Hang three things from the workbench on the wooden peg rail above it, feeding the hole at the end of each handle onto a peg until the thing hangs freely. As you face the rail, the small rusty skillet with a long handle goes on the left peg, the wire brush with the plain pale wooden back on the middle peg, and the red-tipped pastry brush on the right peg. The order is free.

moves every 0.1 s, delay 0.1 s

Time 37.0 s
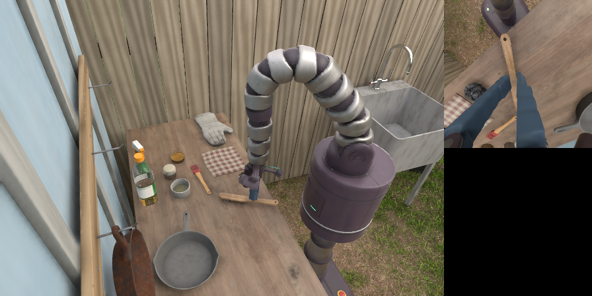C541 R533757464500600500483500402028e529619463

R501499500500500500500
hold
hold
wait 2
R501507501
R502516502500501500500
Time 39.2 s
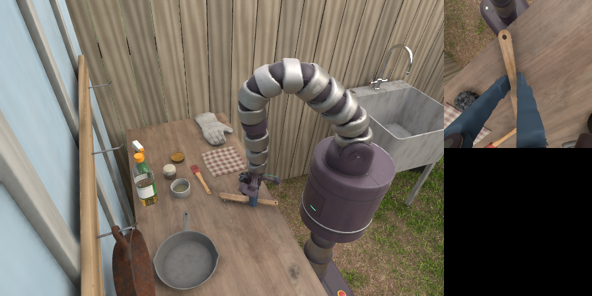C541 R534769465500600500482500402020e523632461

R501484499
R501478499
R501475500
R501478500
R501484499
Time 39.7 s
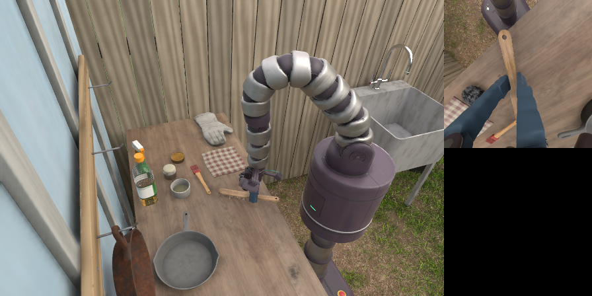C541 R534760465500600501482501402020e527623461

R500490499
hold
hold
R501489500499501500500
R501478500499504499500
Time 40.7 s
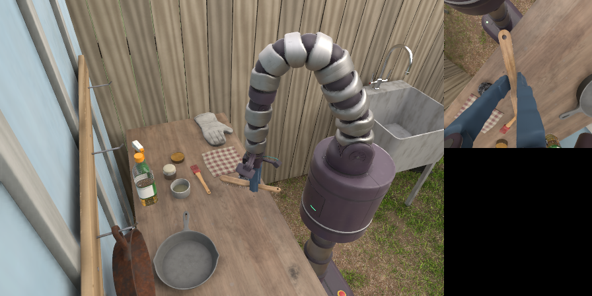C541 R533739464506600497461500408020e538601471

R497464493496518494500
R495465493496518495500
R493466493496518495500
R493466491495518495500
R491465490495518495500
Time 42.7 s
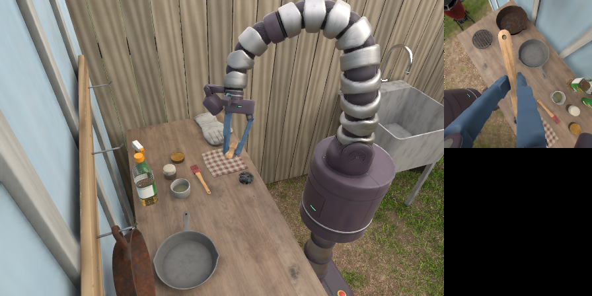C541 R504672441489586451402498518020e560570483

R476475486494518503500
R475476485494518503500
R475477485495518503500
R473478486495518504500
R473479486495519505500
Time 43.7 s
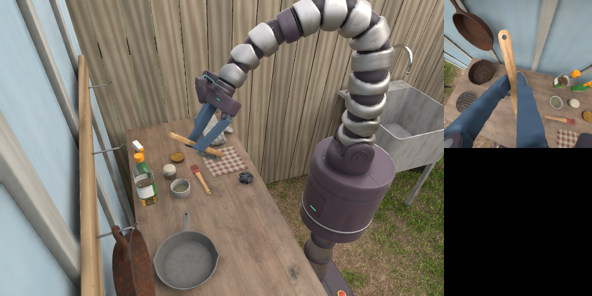C541 R473651426446573457436498577020e566564466

R470489487498518506500
R468490488498517506500
R469491489499514505500
R476493491499508503500
R483494493500504502500
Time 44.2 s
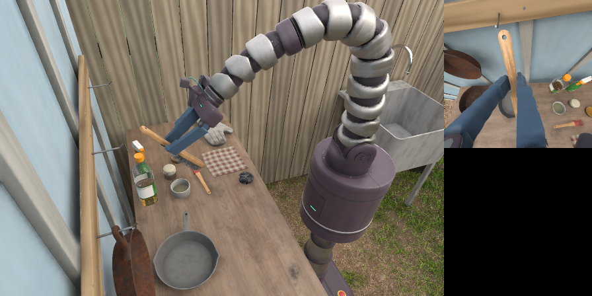C541 R456645419429566473462497593020e562564447

R491495497500501502500
hold
R502499500
hold
hold
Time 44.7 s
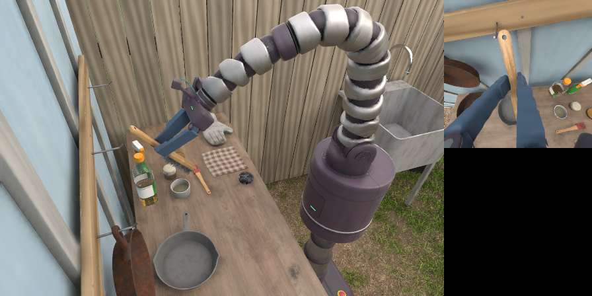C541 R451644417427564475466497594020e559566442

hold
R501498502
hold
R501498501
hold
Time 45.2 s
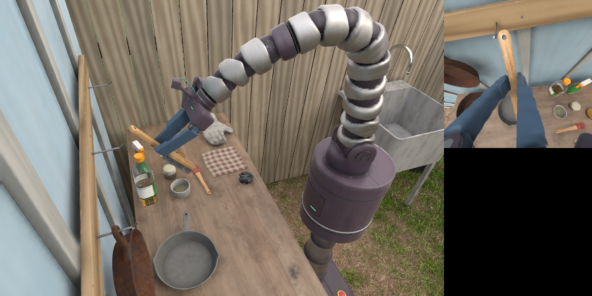C541 R450644417427564475466497594020e559566443

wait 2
R500499493
R498500486
R496501482
R497502483
R497503487
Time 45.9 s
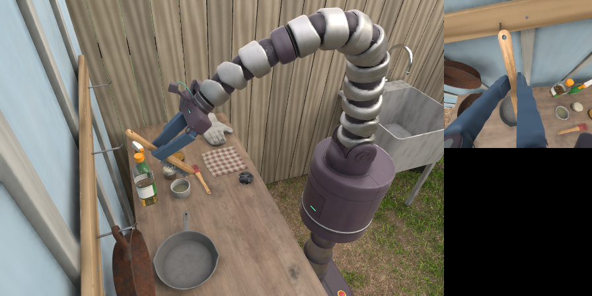C541 R449645412427564476466497594020e558567437

R497503493
R498500497
hold
R502497501
hold
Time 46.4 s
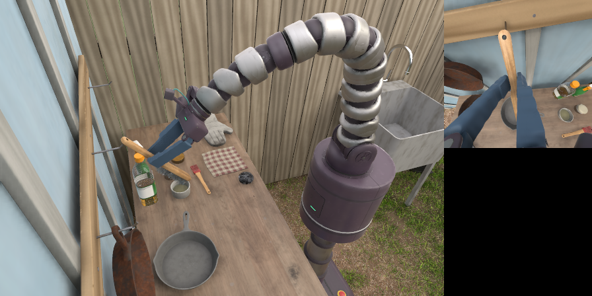C541 R447646408427564475466497594020e556568435

hold
hold
R500499500
R499500499
R499500499
R499500499
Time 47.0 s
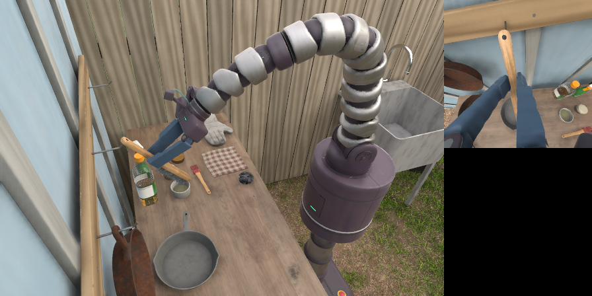C541 R446647408427564475466497594020e555569434

R498501499
R497502499
R497502499
R498501499
R498501499500500501500
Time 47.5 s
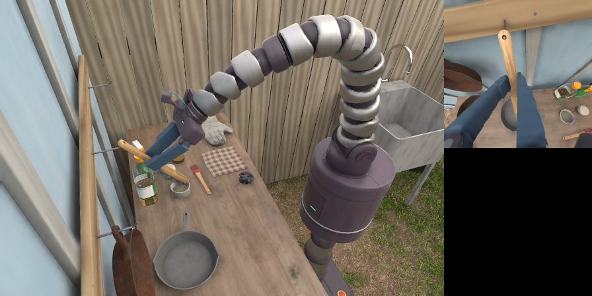C541 R444649407427564475466497594020e553570434

R497502499499500502500
R495501498498500504500
R494503498498500506500
R494503498497501507500
R494504498497501507500
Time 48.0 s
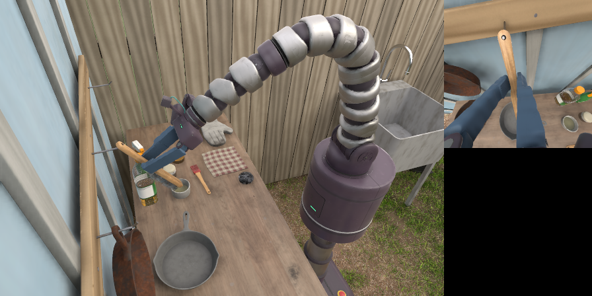C541 R441651406423557473466497594020e548574443

R492503498497500509500
R491504497497500510500e486530528
R490504496496501511500
R489503494495501511500
R488502495496500511500e486542519
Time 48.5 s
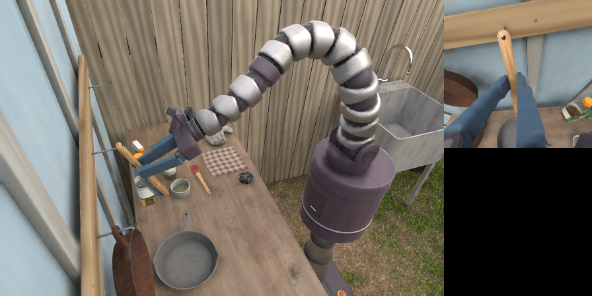C541 R436652404414542471466497594020e543587457

R487501496496500512500e487540512
R487500496495500512500e487537507
R487499495496500510500e488527500
R488499496497500508500e488518494
R489499496497501506500
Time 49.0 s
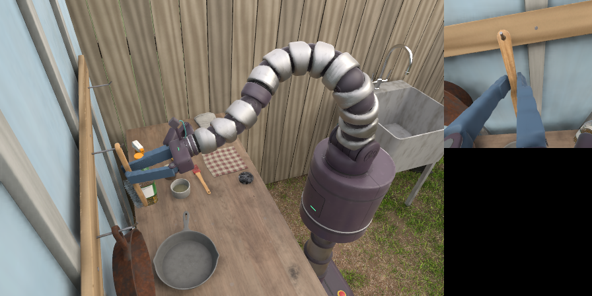C541 R428653401407519468467497594020e536608464

R490499497498501504500
R492499498499500503500
R495499499499500502500e493500492
R499499500
hold
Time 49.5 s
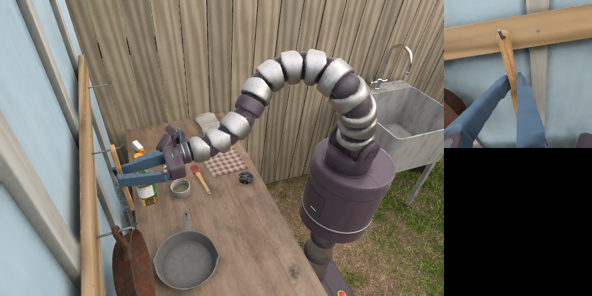C541 R423653399406508467467497594020e531614460

hold
hold
R501499500500500500524
hold
hold
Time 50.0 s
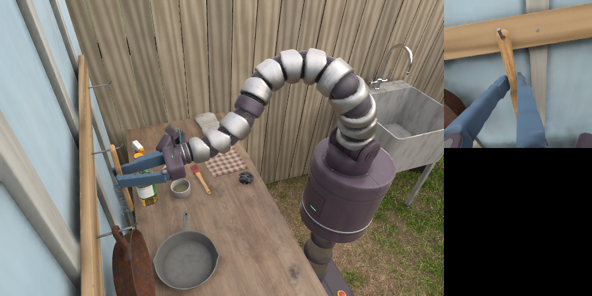C541 R422654399406509468467497594037e531613459

hold
R506497502
R514496508e506493508
R525495515
R535498521501500499500
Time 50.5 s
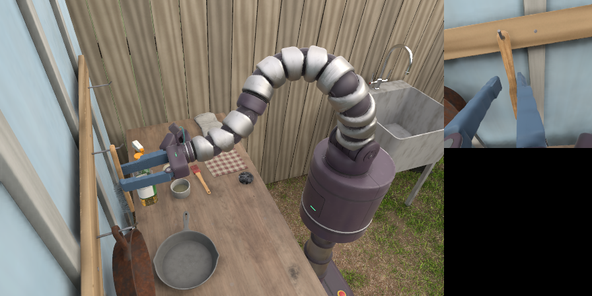C541 R426653402406509468468497595044e532612461

R539503525505498497500
R536508530511496496500
R532513535515495494500
R526517538517495493500
R523522538518494492500
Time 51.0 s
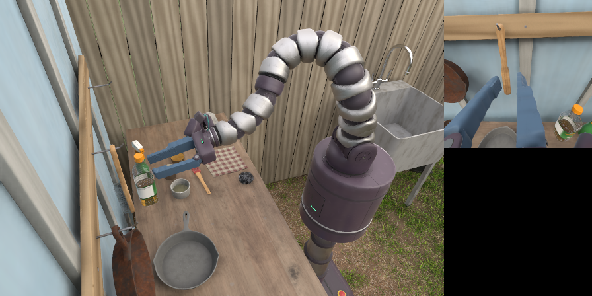C541 R447659420408523467463480591044e547602479

R520523540517494492500
R518524540517494491500
R516525541517493491500
R513526541517492492500
R512528541517492492500
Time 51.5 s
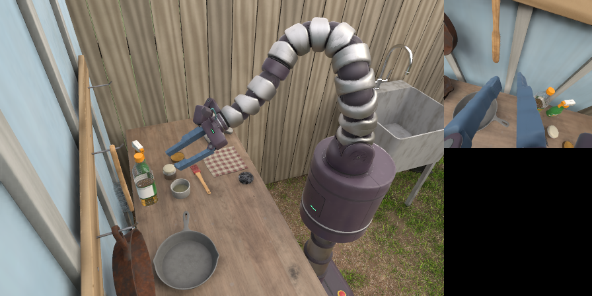C541 R455673442417545466448460575044e555597492

R512529541517492491500
R511529540516491491500
R510529539515491492500
R508531540516490492500
R508532539516490491500
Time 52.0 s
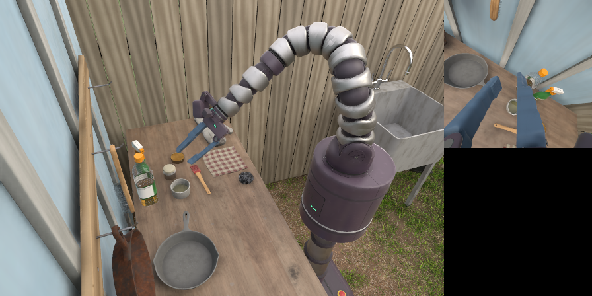C541 R460688462429562467432450554044e559603505

R508534540515490490500
R507533537514489491500
R506535538515489491500
R506537532509491491500e470502497
R507540531508491491500e467505496
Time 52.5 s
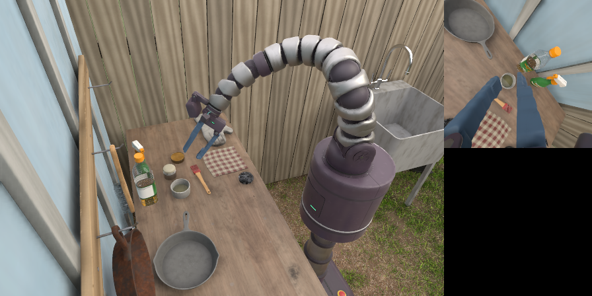C541 R463706483447579470415451520044e556613511

R505537534512488491500e462503490
R504536534513486491500e456505488
R502537533513487491500e452508488
R502538530512487491500e453515487
R503539526510486491500e455523488
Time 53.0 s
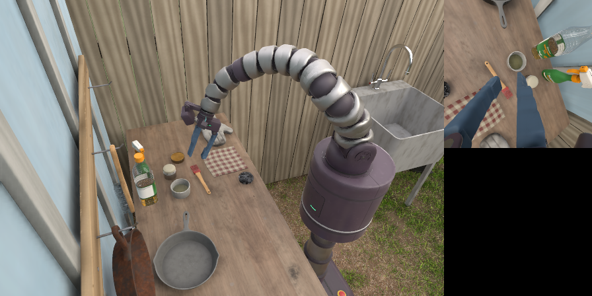C541 R464727500466590473408463491044e538619508

R501538525510486492500e457526492
R502540521509486492500e460529496
R503544515507487492500e464538494
R501543511505489494500
R500536506504493497500
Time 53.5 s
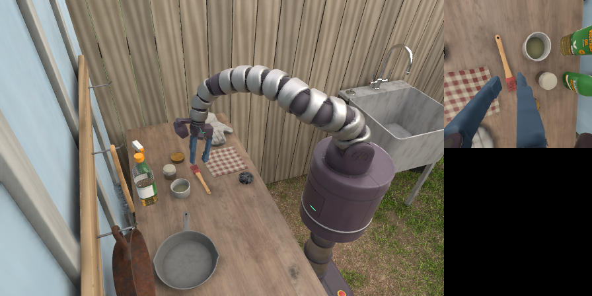C541 R464750510488597478410480462044e516635505

R501524503503497499500
R502512500
hold
hold
hold
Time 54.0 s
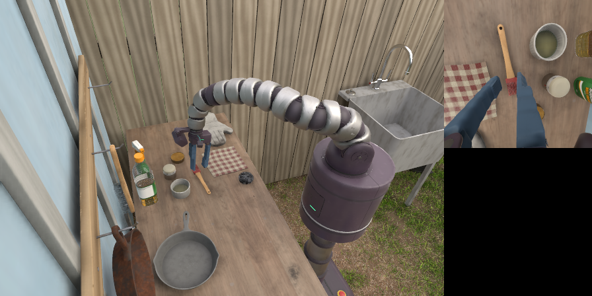C541 R464760512491597480411483458044e510647503

hold
hold
R502498498
hold
R502498498
hold
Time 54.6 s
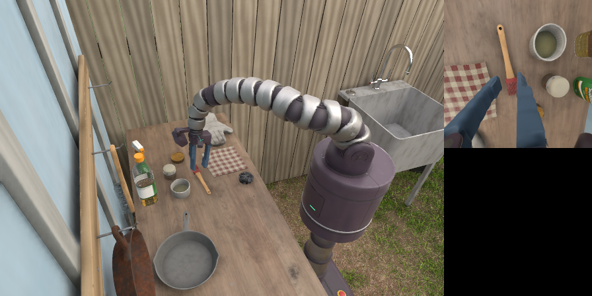C541 R464760511491598480411483458044e510646503

hold
hold
R500507501
R498515502500500501500
R499519502
R501517501501500501500
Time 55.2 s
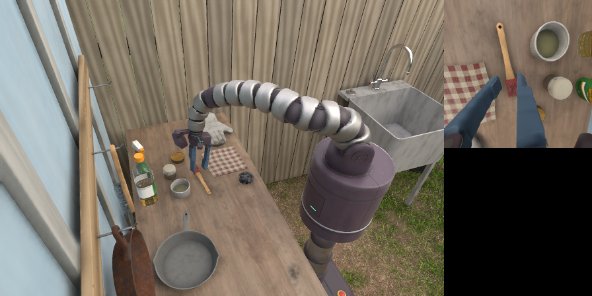C541 R464764511491597479411483458044e510650503

R502514500
R501508499
R501502500
hold
R501500500500500501460
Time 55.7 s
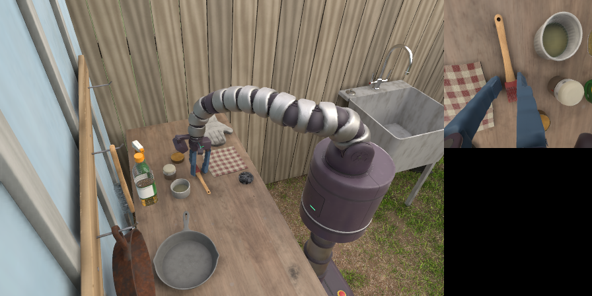C541 R464770512491598480411483457043e509655503

R501500500500500501460
R500500499500500501460
R500499499499500501490
R500498499499500501490
R501492500500500500490
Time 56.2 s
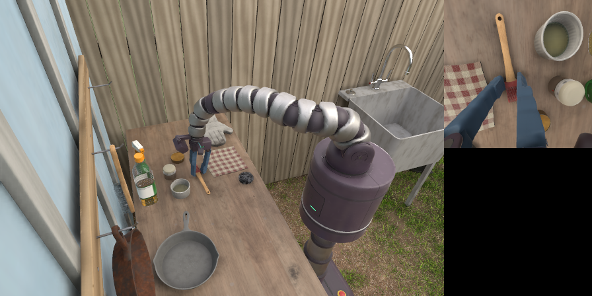C541 R464770512490597480411482458034e509656503

R500484500
R501476499
R502474499
R502478499
R501484499
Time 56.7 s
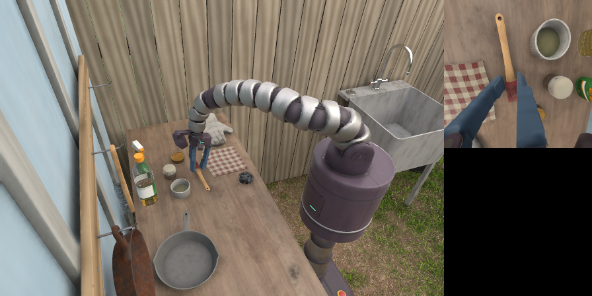C541 R464762512490598481411482458034e510648503

R501491499
R502496499
hold
hold
R501489499499501500500
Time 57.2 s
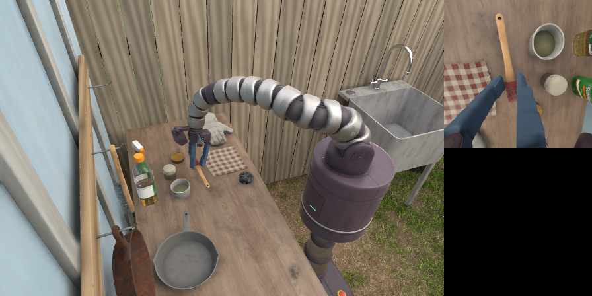C541 R464758512491598480411483457034e511645503

R501478499498503500500
R502469499496506499500
R502465499494510497500
R501461500492514497500
R502460499491515497500
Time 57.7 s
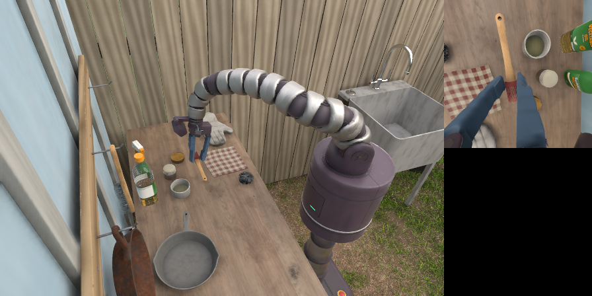C541 R464745511489596475406482470034e513637505

R502459500490515498500
R501459500490516498500
R501459501490516499500
R501459500489515499500
R501458500489515500500
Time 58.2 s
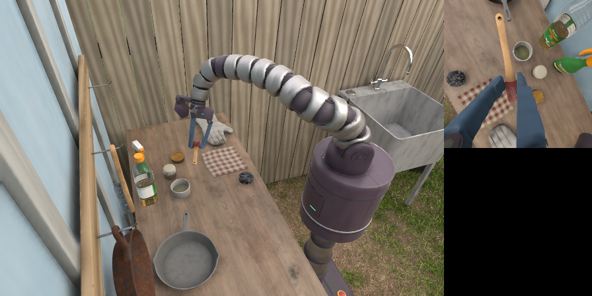C541 R464721512481590462402482505034e522624512

R501459500490516500500
R501459501490516501500
R499458501490515502500
R499459501490516503500
R498459500490516503500
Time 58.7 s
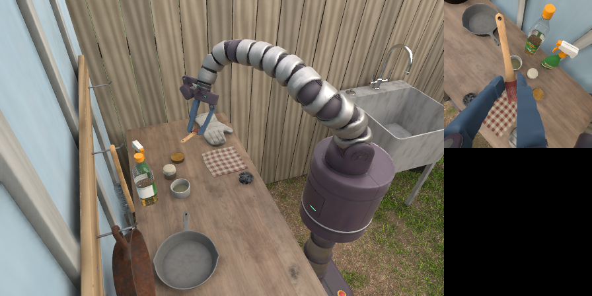C541 R464702512468583455408483534034e532615516

R497458499490515504500
R495458500491515505500
R493460499491515505500
R490458498491515506500e526481507
R488460498492515506500
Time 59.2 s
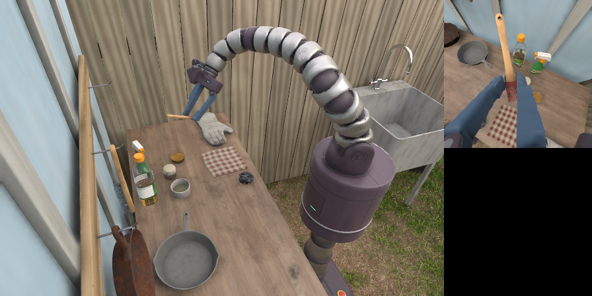C541 R459678512446571455426485565034e550602520

R486460497492516507500
R481464495493516507500
R477465494494515508500
R473469493494515508500
R471473492495516509500
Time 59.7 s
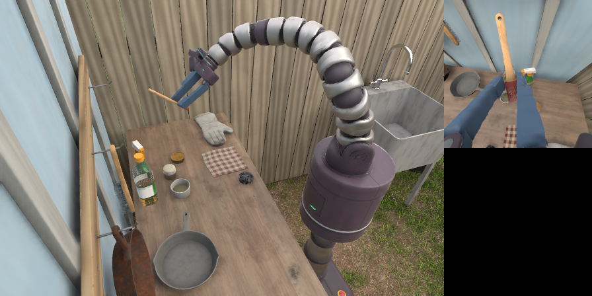C541 R448659510426558466450487586034e558595518

R468477490495516509500
R467481488496515509500
R467485490497514509500
R470489489498511507500
R477492491499507504500
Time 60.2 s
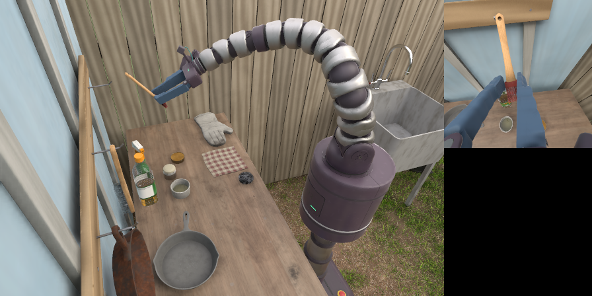C541 R431651506413546481474489596034e555595511

R483494493500503503500
R491496496501501502500
hold
hold
hold
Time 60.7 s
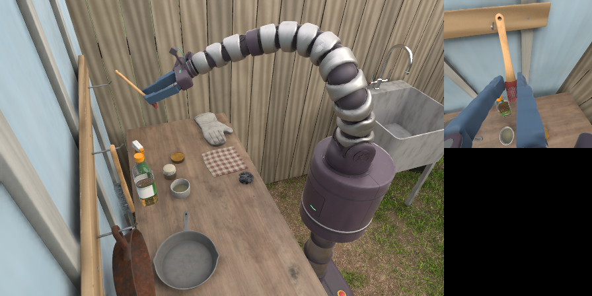C541 R425650504411543485478489597034e550596507

hold
hold
R501501493
R500503487
R498504485
R498503487
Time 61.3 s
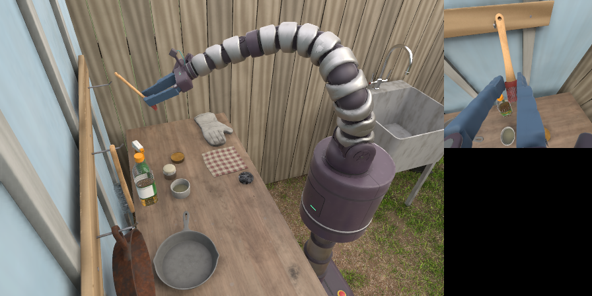C541 R424651501411543485478489597034e549597506

R497502491
R497502495
hold
hold
hold
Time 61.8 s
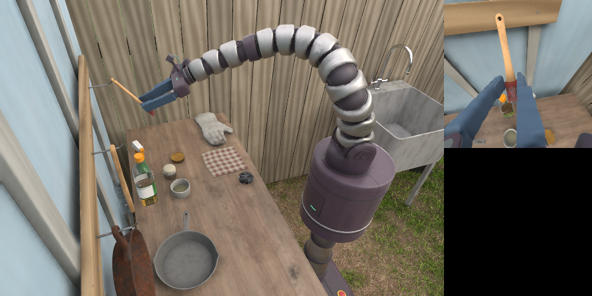C541 R422653496411544485478489597034e547598504

hold
R501496498
R500495498
R500497498
R500499499
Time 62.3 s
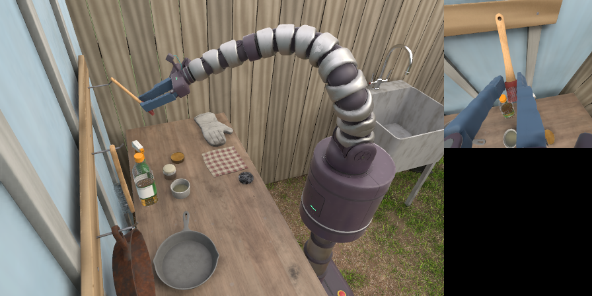C541 R422653496411544485478489597034e547597503

R500500499
R500500498
R500500498
R499500498
R499501498
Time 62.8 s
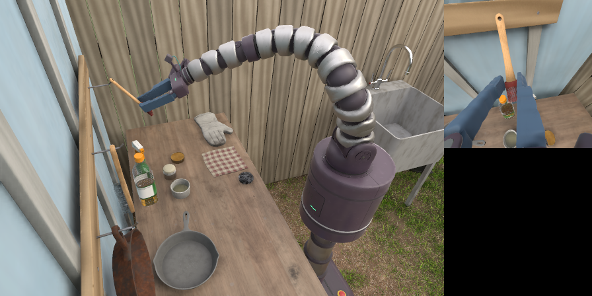C541 R421654496411543485478489597034e545599503

R499501497
R499501497
R498501497500500501500
R494503496499501505500
R490506495497501508500
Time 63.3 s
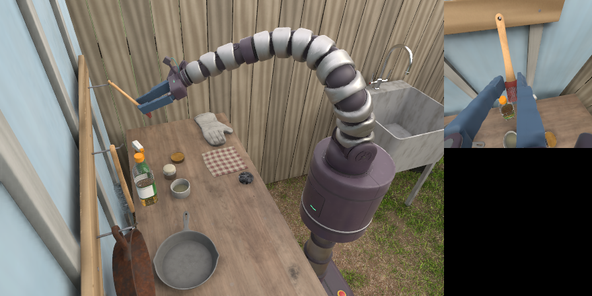C541 R419655495411543484478489597034e544600502

R490507493497500509500
R491506494498501509500
R493505495498500508500
R492503495498499507500
R488505495497500510500
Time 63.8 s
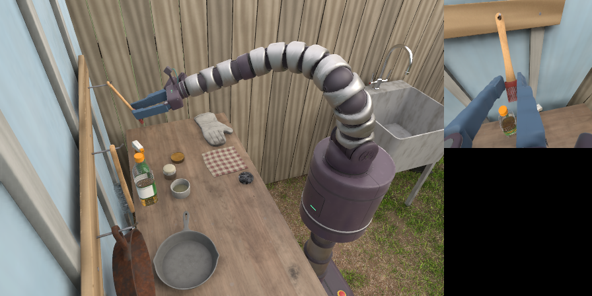C541 R413659492405528483480492598034e542614501

R482505494496501513500
R480503494497500513500
R482501494498500511500e475524486
R486500494498501510500e479520488
R487499494497501508500
